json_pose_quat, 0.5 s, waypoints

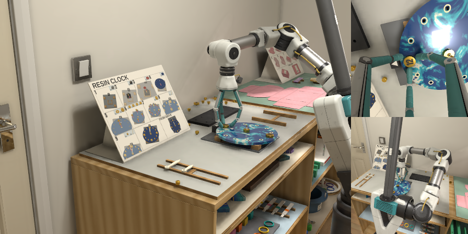R 514 110 890, -1 1 -100, -79 61 1, 34, tips 0 -24 199, 20 12 199, -20 12 199. Base. Camera -316 1467 1418, 60 -74 -30, -78 -63 0
{"arm": {"position": [0.514, 0.110, 0.890], "rotation": [0.002, 0.439, -0.899, -0.005], "gripper": 0.034, "thumb": [0.000, -0.024, 0.199], "index": [0.020, 0.012, 0.199], "middle": [-0.020, 0.012, 0.199]}, "base": [0.000, 0.000, 0.000]}

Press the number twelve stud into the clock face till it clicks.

{"arm": {"position": [0.496, 0.124, 0.897], "rotation": [0.000, 0.439, -0.899, 0.001], "thumb": [0.000, -0.023, 0.199], "index": [0.020, 0.011, 0.200], "middle": [-0.021, 0.012, 0.200]}}
